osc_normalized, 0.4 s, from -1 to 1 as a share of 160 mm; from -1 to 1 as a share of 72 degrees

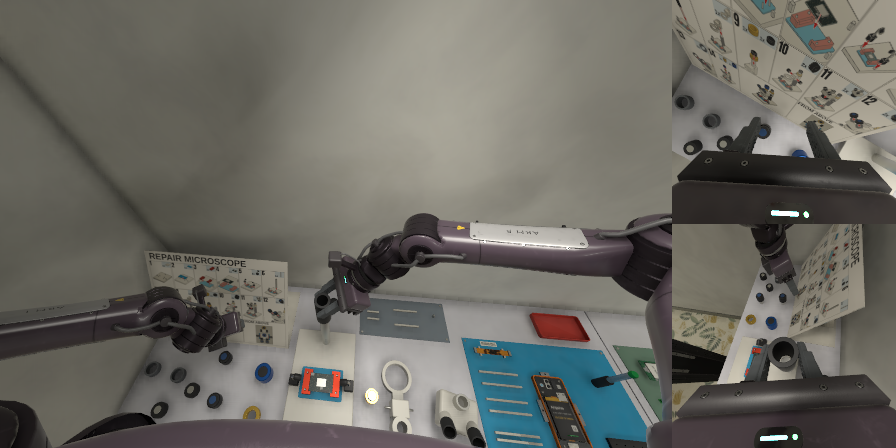R 373 62 291, -17 64 -75, 97 26 0, 37. L 340 323 154, 31 15 -94, 42 -91 0, 66. Base. Head 5 48. Camera 134 9 836, 67 6 -74, 9 -100 0

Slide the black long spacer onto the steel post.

[0.002, -0.002, -0.051, 0.003, -0.003, 0.000, 0.50, 0.000, 0.000, 0.000, 0.000, 0.000, 0.000, -0.20, 0.000, 0.000, 0.000, 0.000, 0.000]
